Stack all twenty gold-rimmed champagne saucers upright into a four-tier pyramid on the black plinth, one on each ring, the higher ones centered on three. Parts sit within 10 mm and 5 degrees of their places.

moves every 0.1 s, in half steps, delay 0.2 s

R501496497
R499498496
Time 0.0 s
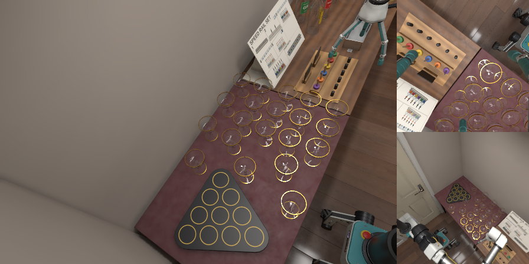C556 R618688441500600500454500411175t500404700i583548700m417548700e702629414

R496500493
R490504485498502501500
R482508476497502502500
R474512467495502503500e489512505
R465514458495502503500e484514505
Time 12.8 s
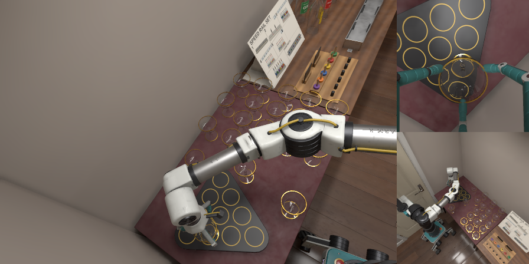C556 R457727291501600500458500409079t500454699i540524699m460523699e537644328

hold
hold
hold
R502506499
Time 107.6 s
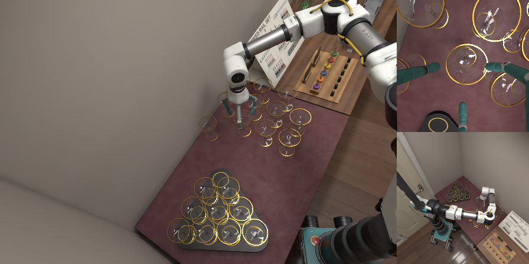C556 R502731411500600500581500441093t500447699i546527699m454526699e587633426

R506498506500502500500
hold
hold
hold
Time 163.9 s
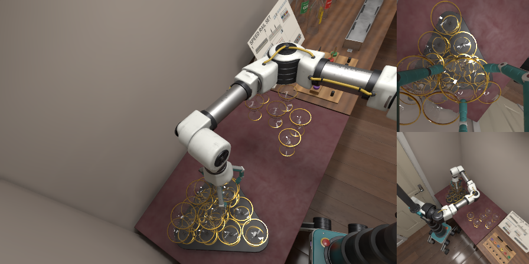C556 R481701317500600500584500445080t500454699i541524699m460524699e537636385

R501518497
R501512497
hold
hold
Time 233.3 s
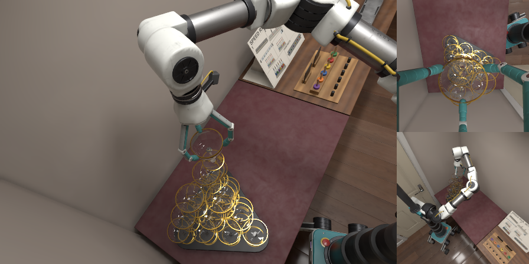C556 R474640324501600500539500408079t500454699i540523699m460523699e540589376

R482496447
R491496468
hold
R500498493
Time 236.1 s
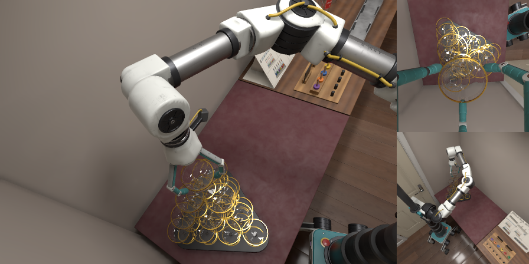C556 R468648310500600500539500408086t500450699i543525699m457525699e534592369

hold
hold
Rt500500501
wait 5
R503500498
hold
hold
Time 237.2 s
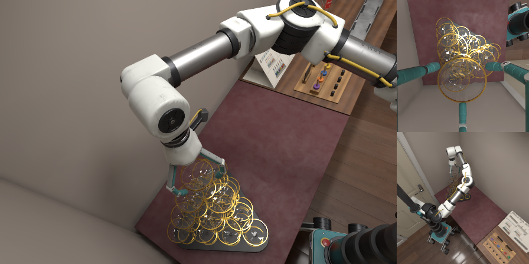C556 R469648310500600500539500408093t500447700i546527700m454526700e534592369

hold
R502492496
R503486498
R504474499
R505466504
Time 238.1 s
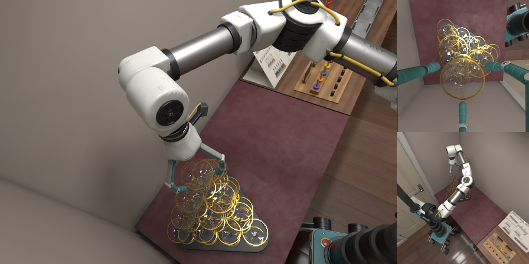C556 R470642313500600500539500408093t500447700i546527700m454526700e536589370

R548484598
R551492610
R555496617
R558498620e576516582
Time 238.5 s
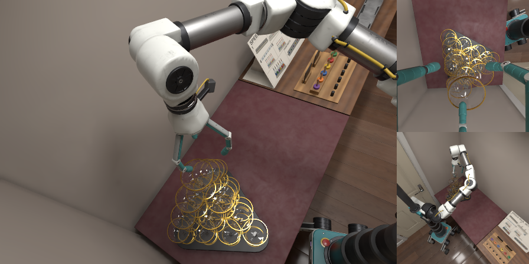C556 R475638324500600500539500408093t500447700i546527700m454526700e542589379

R558498617e578514575
R554498611
R548496595e568508553
R539498577e562498540
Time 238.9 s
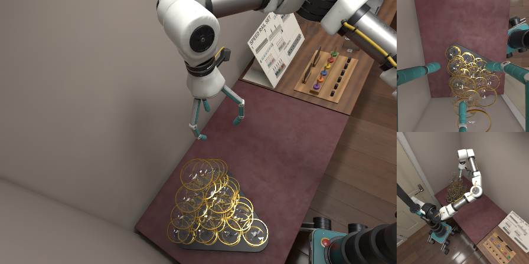C556 R486638348500600499539500408093t500447700i546527700m454526700e559592397

R529498555e546496527
R520496535
R511498517
R505498504
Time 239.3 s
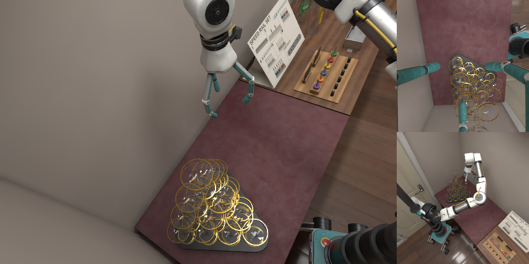C556 R492638362500600499539500408093t500447700i546527700m454526700e568592402

hold
hold
hold
hold
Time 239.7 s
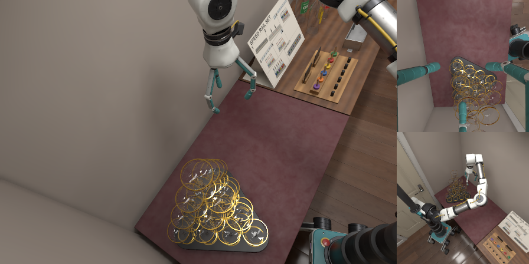C556 R493638364500600500539500408093t500447700i546527700m454526700e568592403

hold
hold
hold
hold
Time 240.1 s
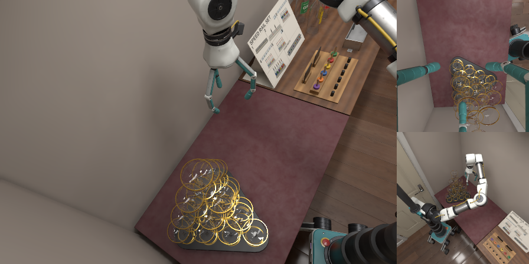C556 R493638364500600500539500408093t500447700i546527700m454526700e568592403

hold
hold
hold
hold
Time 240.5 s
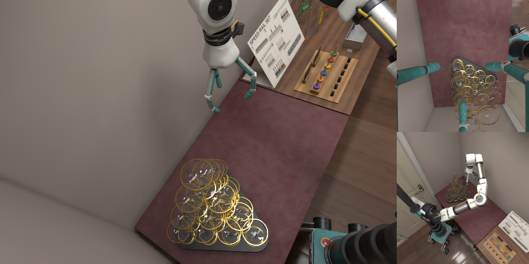C556 R493638364500600500539500408093t500447700i546527700m454526700e568592403

done
